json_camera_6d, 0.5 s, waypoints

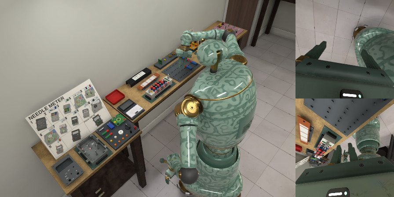R 246 -235 1703, -13 92 37, 98 6 20, 22. L 172 519 1557, 7 70 71, 70 -54 46, 110. Base. Camera 1983, -7 -70 -71
{"right": {"position": [0.246, -0.235, 1.703], "rotation": [-0.163, -0.387, 0.908, 0.978, 0.058, 0.201], "gripper": 0.022}, "left": {"position": [0.172, 0.519, 1.557], "rotation": [-0.712, -0.464, 0.527, 0.699, -0.545, 0.464], "gripper": 0.110}, "base": [0.000, 0.000, 0.000]}

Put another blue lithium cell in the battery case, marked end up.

{"right": {"position": [0.305, -0.252, 1.751], "rotation": [-0.488, -0.666, 0.563, 0.863, -0.274, 0.424], "gripper": 0.022}, "left": {"position": [0.172, 0.519, 1.557], "rotation": [-0.712, -0.464, 0.527, 0.699, -0.545, 0.464], "gripper": 0.110}, "base": [0.000, 0.000, 0.000]}
